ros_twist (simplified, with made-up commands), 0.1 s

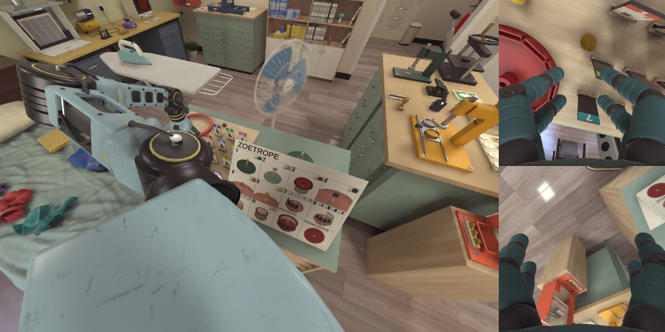R 418 -215 404, 0 0 -100, 0 100 0, 112, tips 19 -66 131, 19 66 131, -19 66 131, -19 -66 131. L 130 666 122, 0 0 -100, 80 -61 0, 38, tips 19 27 131, 19 -27 131, -19 -27 131, -19 27 131. Base. Head 59 54. Camera 90 64 670, 31 50 -81, 85 -52 0

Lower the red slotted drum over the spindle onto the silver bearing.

right_twist: {linear: {x: 0.000, y: 0.000, z: 0.000}, angular: {x: 0.00, y: 0.00, z: 0.00}}
right_gripper: {position: 0.112}
right_thumb: {thumb_x: 0.000, thumb_y: 0.000, thumb_z: 0.000}
right_index: {index_x: 0.000, index_y: 0.000, index_z: 0.000}
right_middle: {middle_x: 0.000, middle_y: 0.000, middle_z: 0.000}
right_ring: {ring_x: 0.000, ring_y: 0.000, ring_z: 0.000}
left_twist: {linear: {x: -0.230, y: 0.078, z: -0.012}, angular: {x: 0.00, y: 0.00, z: 0.45}}
left_gripper: {position: 0.039}
left_thumb: {thumb_x: 0.000, thumb_y: 0.000, thumb_z: 0.000}
left_index: {index_x: 0.000, index_y: 0.000, index_z: 0.000}
left_middle: {middle_x: 0.000, middle_y: 0.000, middle_z: 0.000}
left_ring: {ring_x: 0.000, ring_y: 0.000, ring_z: 0.000}
cmd_vel: {linear: {x: 0.000, y: 0.000}, angular: {z: 0.00}}
head: {pan: 0.00, tilt: 0.00}
